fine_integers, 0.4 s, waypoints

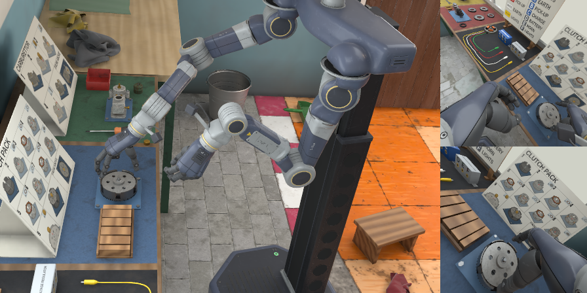R 619 -52 93, 3 0 -100, 100 8 3, 96, tips 15 -10 123, 24 99 126, 6 103 125, -10 40 66, -22 39 59. L 497 118 223, 31 -64 -70, -56 -72 41, 13, tips 15 -33 124, 24 -61 125, 7 -61 125, -10 -41 66, -22 -39 59. Base. Camera 851 1349 1233, -30 -75 -59, -95 30 10
61920,-5211,9343,21172,22935,344,9600,1505,-1006,12341,2357,9873,12645,644,10325,12531,-976,3997,6620,-2168,3872,5931,49726,11761,22349,23718,-6192,6652,1263,1472,-3324,12424,2382,-6065,12536,658,-6108,12507,-1029,-4059,6598,-2166,-3881,5949,0,0,0

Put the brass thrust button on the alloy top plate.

61032,-6736,10842,20471,22178,1808,8570,1519,-150,12498,2366,9853,12600,643,9762,12536,-976,4096,6620,-2068,3872,5931,49711,11740,22367,23721,-6195,6658,1292,1472,-3362,12453,2378,-6059,12533,659,-6090,12500,-1032,-4060,6597,-2105,-3889,5905,3,4,-1
